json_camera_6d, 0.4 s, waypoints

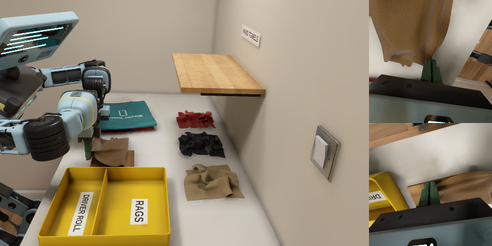R -350 112 1221, -7 91 40, -10 -41 91, 2. L -363 47 1379, -6 91 41, -99 -1 -12, 2. Base. Camera 661, 5 -92 -40
{"right": {"position": [-0.350, 0.112, 1.221], "rotation": [-0.992, -0.019, -0.122, -0.103, -0.406, 0.908], "gripper": 0.002}, "left": {"position": [-0.363, 0.047, 1.379], "rotation": [0.103, 0.412, -0.905, -0.993, -0.011, -0.118], "gripper": 0.002}, "base": [0.000, 0.000, 0.000]}

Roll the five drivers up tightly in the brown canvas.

{"right": {"position": [-0.340, 0.079, 1.207], "rotation": [-0.992, -0.019, -0.122, -0.104, -0.404, 0.909], "gripper": 0.001}, "left": {"position": [-0.352, 0.014, 1.365], "rotation": [0.103, 0.414, -0.904, -0.993, -0.011, -0.118], "gripper": 0.000}, "base": [0.000, 0.000, 0.000]}
